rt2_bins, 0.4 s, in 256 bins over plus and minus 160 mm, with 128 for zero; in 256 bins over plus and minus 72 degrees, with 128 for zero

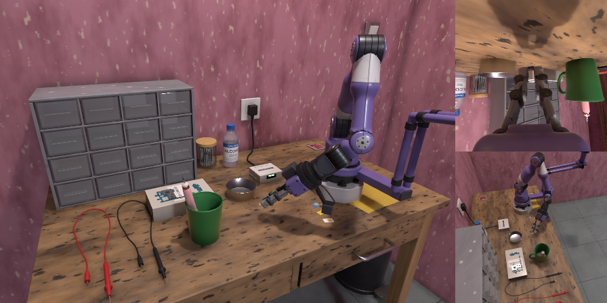R 266 31 50, 49 -52 -70, 72 70 -1, 8. Camera 628 558 445, -40 -84 -38, -90 43 0

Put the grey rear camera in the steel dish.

0 136 62 142 128 128 111 239
